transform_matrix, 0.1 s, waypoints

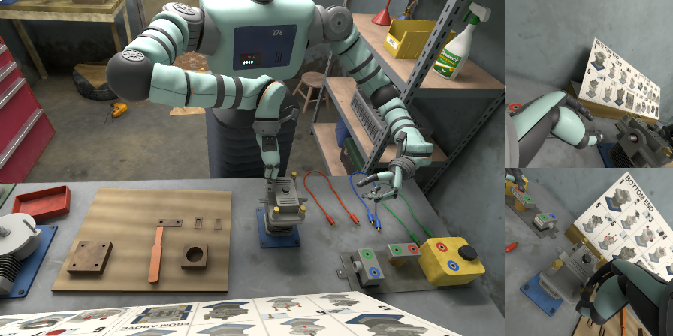R 440 -84 158, -1 0 -100, 97 -22 -1, 2, tips 16 29 89, 15 49 92, 6 36 56. L 541 136 157, -20 -95 -26, -98 21 0, 12, tips 13 -22 104, 13 -56 105, 5 -37 62. Base. Camera 871 -292 678, -65 24 -72, 29 96 6
right matrix: 0.224 0.975 -0.014 0.440 0.975 -0.224 0.005 -0.084 0.002 -0.014 -1.000 0.158; gripper: 0.002; thumb: 0.016 0.029 0.089; index: 0.015 0.049 0.092; middle: 0.006 0.036 0.056
left matrix: -0.053 -0.978 -0.200 0.541 -0.252 0.207 -0.945 0.136 0.966 0.001 -0.257 0.157; gripper: 0.012; thumb: 0.013 -0.022 0.104; index: 0.013 -0.056 0.105; middle: 0.005 -0.037 0.062
base: 0.000 0.000 0.000

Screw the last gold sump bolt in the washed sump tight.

right matrix: 0.154 0.988 -0.006 0.440 0.988 -0.154 -0.002 -0.082 -0.003 -0.005 -1.000 0.159; gripper: 0.005; thumb: 0.015 0.026 0.090; index: 0.014 0.053 0.092; middle: 0.006 0.036 0.058
left matrix: -0.052 -0.978 -0.200 0.541 -0.252 0.207 -0.945 0.136 0.966 0.001 -0.258 0.157; gripper: 0.011; index: 0.012 -0.056 0.105; middle: 0.005 -0.037 0.063
